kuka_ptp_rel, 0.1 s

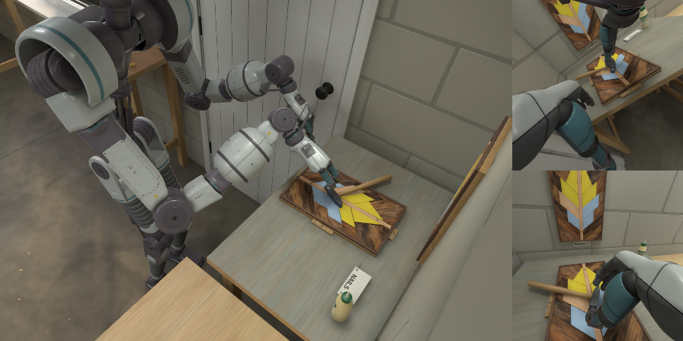R joints 40 3 -52 104 -20 -96 98, 663 143 972, 39 30 -87, 73 -68 10, 55, tips 22 16 153, 33 91 155, 9 90 154. L joints 4 22 13 132 32 -90 -5, 484 324 948, 0 0 -100, -98 22 0, 85, tips 22 14 152, 22 -130 153, 8 -55 93. Torso joints 557. Base. Camera 787 -750 1897, -27 63 -73, 90 43 3

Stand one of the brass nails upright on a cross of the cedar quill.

R: PTP_REL {A1 1.75, A2 -1.34, A3 -0.01, A4 -3.12, A5 0.93, A6 -1.75, A7 -2.05}
R: GRIP(42.7)
R: SET_thumb({thumb_x 0.0, thumb_y 3.5, thumb_z 0.0})
R: SET_index({index_x 0.0, index_y -1.9, index_z 0.1})
R: SET_middle({middle_x 0.0, middle_y -1.8, middle_z 0.0})
L: PTP_REL {A1 -0.08, A2 -0.02, A3 -0.04, A4 -0.07, A5 -0.04, A6 0.04, A7 -0.02}
L: GRIP(84.8)
